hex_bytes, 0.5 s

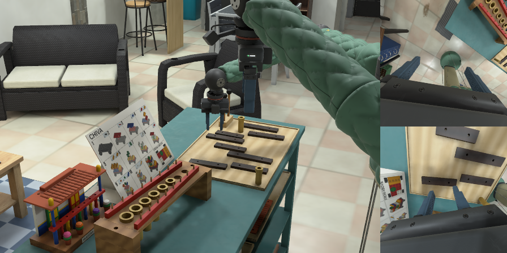R 101 824 1842, 0 100 1, 100 0 -1, 45. L 124 367 981, 0 100 0, 7 0 100, 110. Base. Camera 1003, 0 41 91, 100 0 0

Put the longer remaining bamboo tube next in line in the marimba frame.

D75A6E8928008008009847FE8067FE800800800000800800800
